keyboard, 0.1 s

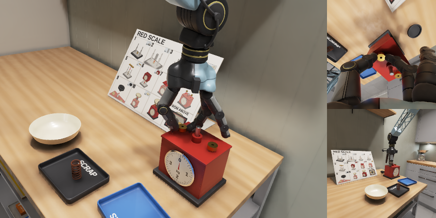R 86 360 574, -1 100 0, 100 1 7, 18, tips 0 -23 175, 30 108 170, 0 19 177, -30 105 172. Camera 514, 5 49 87, 100 -9 0

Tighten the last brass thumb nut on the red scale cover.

> x1 thumb 0 -2 1 middle 0 2 1
